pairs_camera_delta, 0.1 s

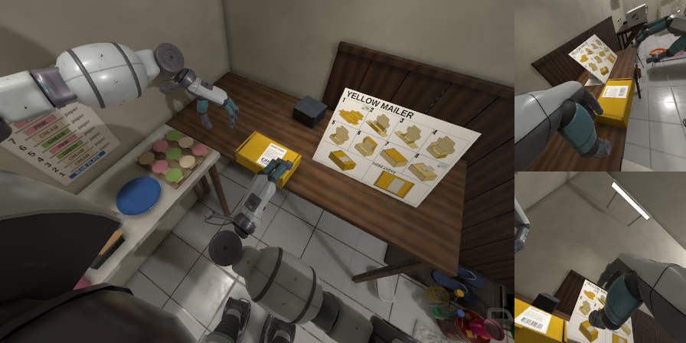R 63 14 624, 55 -35 76, 31 -76 -57, 59, tips 21 18 153, 30 98 155, 5 98 155. L -140 -179 770, 7 65 75, -100 9 1, 60, tips 21 -18 153, 30 -98 155, 6 -98 154. Base. Camera 1521, 0 -54 -84

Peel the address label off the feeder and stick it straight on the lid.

done
